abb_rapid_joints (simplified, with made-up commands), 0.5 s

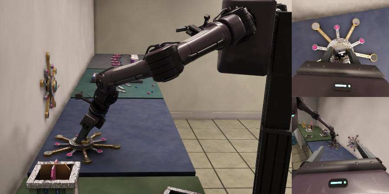R joints 79 129 -95 122 -2 73 -131, 331 -344 398, 40 91 -7, 85 -35 39, 110. L joints 60 51 -84 85 -42 -31 -67, 606 279 43, 49 4 -87, 8 -100 1, 51. Torso joints 804. Base. Camera 36 1344 539, 28 -92 -27, -96 -29 3
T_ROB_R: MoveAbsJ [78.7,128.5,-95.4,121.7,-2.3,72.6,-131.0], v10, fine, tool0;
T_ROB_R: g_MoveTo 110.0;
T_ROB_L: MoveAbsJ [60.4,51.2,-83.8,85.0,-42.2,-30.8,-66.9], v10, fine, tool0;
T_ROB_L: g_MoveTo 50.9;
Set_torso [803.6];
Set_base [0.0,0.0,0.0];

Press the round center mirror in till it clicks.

T_ROB_R: MoveAbsJ [78.6,128.6,-95.5,121.7,-2.3,72.6,-131.2], v10, fine, tool0;
T_ROB_L: MoveAbsJ [60.5,51.5,-83.7,85.4,-42.2,-31.0,-66.8], v10, fine, tool0;
T_ROB_L: g_MoveTo 41.1;
Set_base [-0.3,0.1,0.0];
